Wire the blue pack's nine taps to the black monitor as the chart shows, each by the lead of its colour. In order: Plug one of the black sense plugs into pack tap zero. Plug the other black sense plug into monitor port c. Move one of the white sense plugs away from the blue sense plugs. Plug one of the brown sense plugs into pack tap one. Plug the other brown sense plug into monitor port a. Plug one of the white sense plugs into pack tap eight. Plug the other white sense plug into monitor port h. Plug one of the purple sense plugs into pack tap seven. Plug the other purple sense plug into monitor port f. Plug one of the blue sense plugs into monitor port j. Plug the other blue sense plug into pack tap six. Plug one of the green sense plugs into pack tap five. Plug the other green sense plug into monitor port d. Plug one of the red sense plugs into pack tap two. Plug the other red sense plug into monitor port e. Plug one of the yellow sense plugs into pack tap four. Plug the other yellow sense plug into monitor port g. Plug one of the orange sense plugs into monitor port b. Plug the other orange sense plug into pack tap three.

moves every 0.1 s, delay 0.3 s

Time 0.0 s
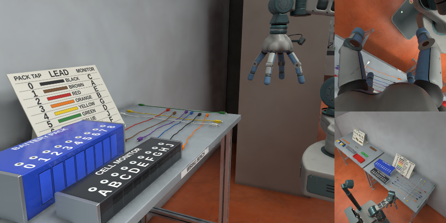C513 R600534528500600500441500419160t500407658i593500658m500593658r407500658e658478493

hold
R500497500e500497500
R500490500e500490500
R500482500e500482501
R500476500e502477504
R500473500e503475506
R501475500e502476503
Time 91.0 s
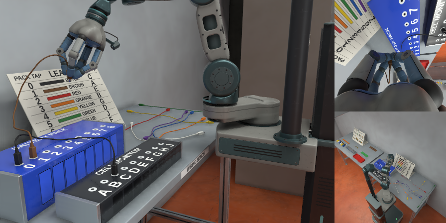C513 R430520464460587473504472404006t500492657i509500657m500517656r483500656e526463486

R494470455495505506500
R495470454494505506500
R494472453494505505500
R494476452493505505500
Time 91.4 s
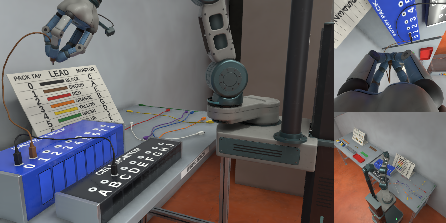C513 R427506445451582471499466406006t500492657i509500657m500517656r483500656e527463478

R494480450493505505500
R493485448493505505500
R493492447493505504500
R493498446492505504500
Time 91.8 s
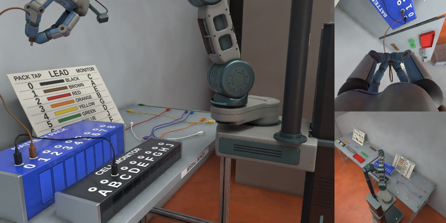C513 R424495424443576468494457410006t500492657i509500657m500517656r483500656e526465470

R494503446492505504500
R495508447493505504500
R496512447493505503500
R499516448493506503500
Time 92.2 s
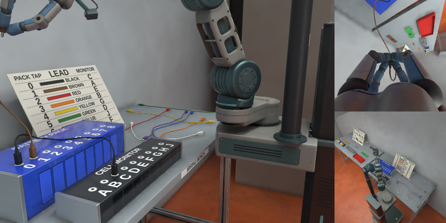C513 R421492401437569464490447416005t500492657i509500657m500517656r483500656e523469459

R502520450494506502500
R507526453495506501500e505521464
R510533459496507500500e509520466
R514538466497508499500
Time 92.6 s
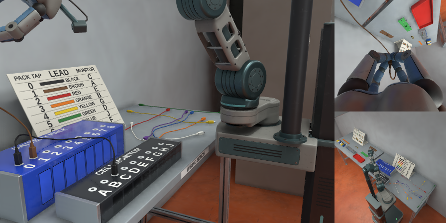C513 R420497379432563463486439422005t500492657i509500657m500517656r483500656e520475445

R517543474498509498500
R520546484500510497500t500521486
R524546493501510495500
R526544504502511494500
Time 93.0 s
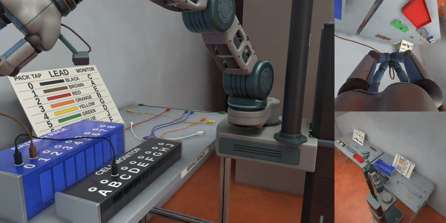C513 R424512362430562466477435428005t500492657i509500657m500517656r483500656e523484431

R526541516504513493500r529500480
R527537525505513493500
R527532532505513493500
R526527538505514493500
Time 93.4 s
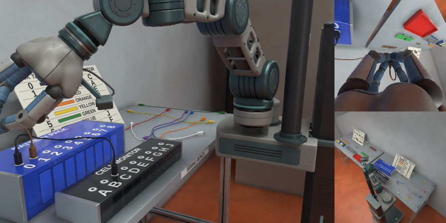C513 R434532361430568478461438432005t500492657i509500657m500517656r483500656e530486424

R525524541505514492500e515493503
R524524540505513493500
R524524538505511494500
R521525532504509495500
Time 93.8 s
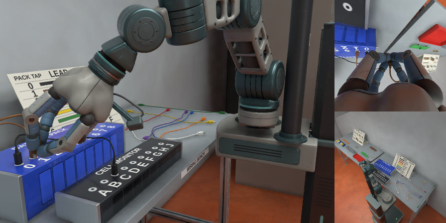C513 R446545375435576496442447438005t500492657i509500657m500517656r483500656e537482424

R518525524503507496500
R515522516502505497500
R512518510502503497500
R508514507
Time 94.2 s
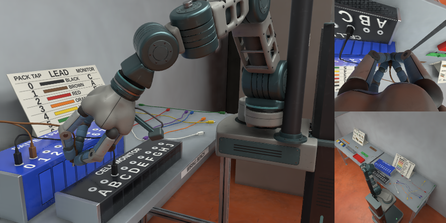C513 R455556390441580510430456445005t500492657i509500657m500517656r483500656e542479426

R505509504
R503504502
R501501500
hold
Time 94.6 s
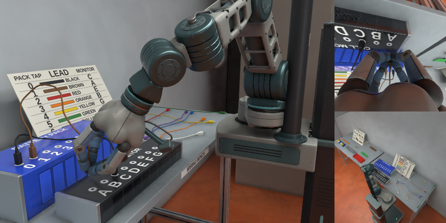C513 R460563395444582514426459446005t500492657i509500657m500517656r483500656e543479426

hold
hold
R501501500
R501503500500500499500
R502505500
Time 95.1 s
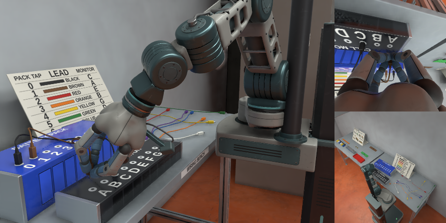C513 R461564395444582514426459446005t500492657i509500657m500517656r483500656e543479426

R501505501500500498500
R502505501499500498500
R501505501
R501505500500500499500
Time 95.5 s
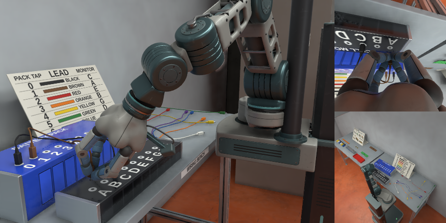C513 R461566394445583514426460446005t500492657i509500657m500517656r483500656e543479426

R501505499
R500505500
R500505501
R500505501
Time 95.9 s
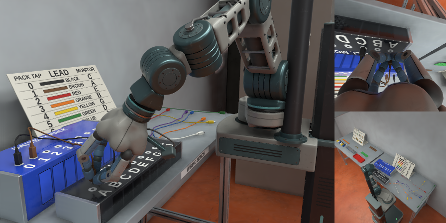C513 R462568395447584514425461447005t500492657i509500657m500517656r483500656e542480426

R500504500
R500503500
R501502500
R501503500499500499500
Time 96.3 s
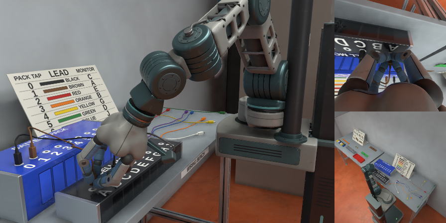C513 R462570395447584514425461447005t500492657i509500657m500517656r483500656e542480425

R500503500499500497500
R499504500498500494500r529500481
R499505500498500490500
R500506500497500487500
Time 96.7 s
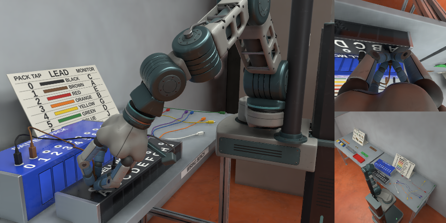C513 R462571395448584513424461447005t500492657i509500657m500517656r483500656e542481425

R500507500497499486500m500471481
R501508501497499487500
R501507500
hold
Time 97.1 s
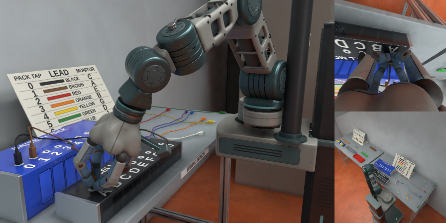C513 R461572395459591510420470449005t500493657i509500657m500517656r483500656e537480427

R500500500500500501500
hold
hold
hold
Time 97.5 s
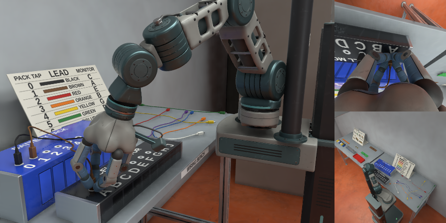C513 R461572395466594508418474449005t500492657i509500657m500517656r483500656e533481429

hold
Rt500519487i471500478m500473482r527500482
Rt500509493i483500488m500482490r518500490
Rt500494499i502500498m500497499r503500499
Rt500487501i512500501m500504502r496500502
Rt500488502m500504502r496500502
Rm500504501r496500501
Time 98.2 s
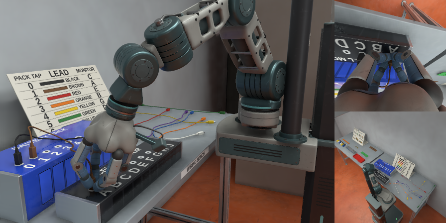C513 R461572395465593508418474449006t500492656i509500657m500517656r483500656e534480429

Rt500494502i507500502
R500501500t500494502i506500502m500501500
Rt500493502i507500502
R501499500t500493502m500499500r501500500
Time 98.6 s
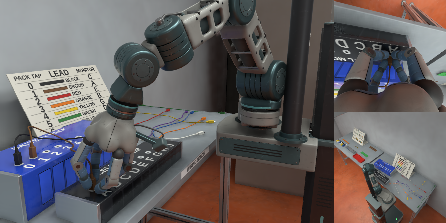C513 R461572394465593508418474449019t500483656i517500656m500521658r478500658e534480429

R503496500t500491502i509500502m500501500r499500500
R507492499t500492502i508500502
R514487498t500495501i502500500
R521482498t500502500i498500500
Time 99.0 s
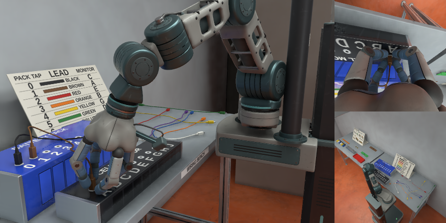C513 R461571394465594508418474449025t500478657i522500657m500522658r477500658e534480429

R525478503501499498500t500494499i506500499m500510500r490500500
R524473512502498496500t500489499i512500499m500515500r485500500
R520472524504498494500
R519474536506496490500
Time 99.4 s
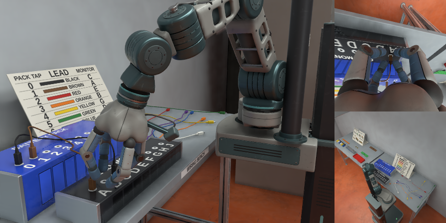C513 R468565394466594508418474449031t500473659i526500658m500523658r476500658e539477431

R518480545507494487500
R518488551507494486500
R519494553507494485500e503492520
R519497553507494485500
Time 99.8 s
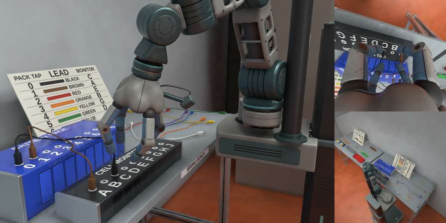C513 R478554405475596512419486443057t500462658i538500657m500537658r462500658e546470438

R520498553507494485500
R519499554506494485500
R519500554505494485500
R520500553505494485500
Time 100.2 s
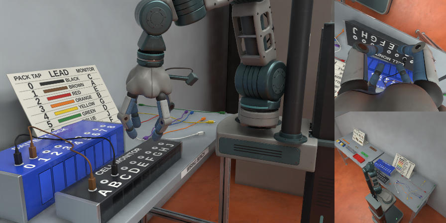C513 R487551427493598519424508435057t500461658i538500657m500538658r461500658e548465448

R521500553504494486500
R520501553503494486500e499497514
R521501554503495486500
R521501553502495486500
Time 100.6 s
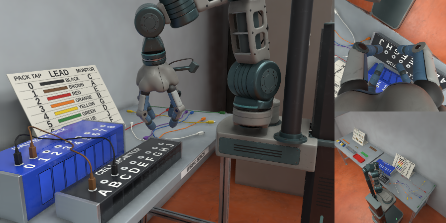C513 R496551450511596526434527429058t500461658i538500657m500538658r461500658e549463457

R520502553502494486500
R521502554501494486500
R521502553501494487500
R521502553501494487500
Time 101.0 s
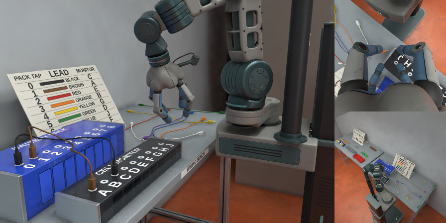C513 R505551472527592529447540425058t500461658i538500657m500538658r461500658e549462464

R521502553501494487500e484501513
R521503553501494486500
R521505553501494486500
R520509553501494485500e470502511
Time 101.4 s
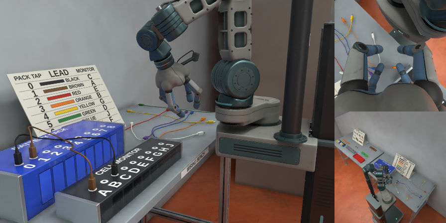C513 R515552495541585532462548421058t500461658i538500657m500538658r461500658e546461471

R519515549500493485500e461506506
R516524541500493485500e455511507
R513531533500493487500e453516510
R508534523500494490500e457520510
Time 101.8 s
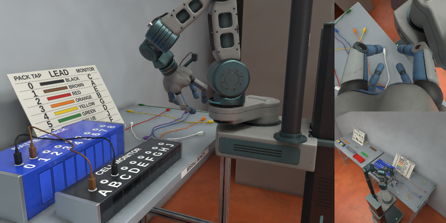C513 R524555517555575536480554418058t500461658i538500657m500538658r461500658e537462477

R505532514499496493500e465519510
R503527508500497497500
R502520505500498499500
R501513501
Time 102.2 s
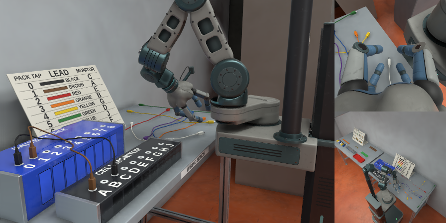C513 R529568529565565540497555416058t500461658i538500657m500538658r461500658e518468481

R500507500
hold
hold
hold
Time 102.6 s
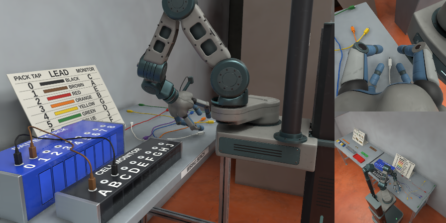C513 R530575531565564541499554416058t500461658i538500657m500538658r461500658e509473484

R501502501t500510500i491500500m500490500r511500500
R501504501t500513500i488500500m500487500r513500500
R501505501t500512500i488500500r512500500
R501505501t500504499i494500499m500493498r507500498
R501505501t500510496i484500494m500484493r516500493
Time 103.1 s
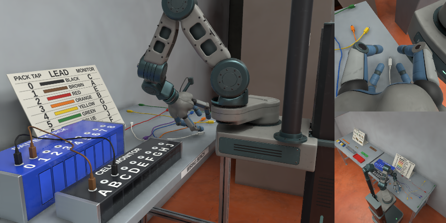C513 R530576531565564541499554416055t500463658i537500657m500537658r463500658e509474485

R501506501t500501500i498500500m500499500r501500500
R500506501
R500505501r494500503
R500507500
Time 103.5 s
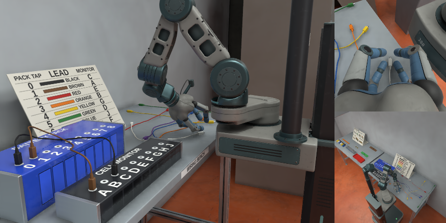C513 R530578531565564541499554416029t500475657i525500656m500523656r476500656e507475485

R501509500
R500510500
R500510500t500505500i496500500m500495500r504500500
R500508500
